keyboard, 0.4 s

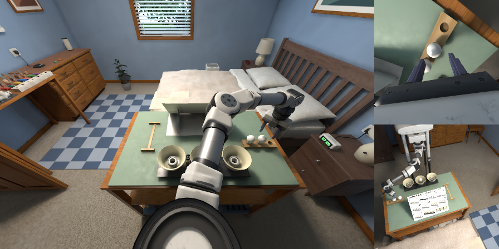R 447 522 457, 0 100 -1, 67 0 -75, 58. Base. Head 0 45. Camera 658, 0 71 71, 100 0 0

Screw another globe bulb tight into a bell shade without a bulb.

> f6 w3
